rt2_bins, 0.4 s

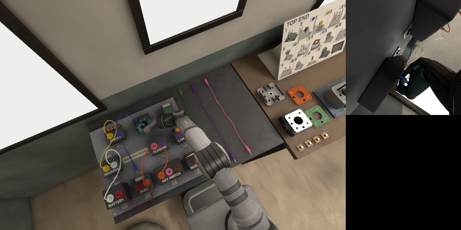R 644 201 58, 83 49 -27, -50 86 2, 0, tips 14 30 90, 15 48 92, 6 38 53. Base. Camera 282 130 901, 35 -11 -93, -45 -89 -6

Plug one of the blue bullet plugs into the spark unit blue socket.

0 127 127 128 128 128 128 255 127 127 127 128 128 128 128 128 128 128 128 128
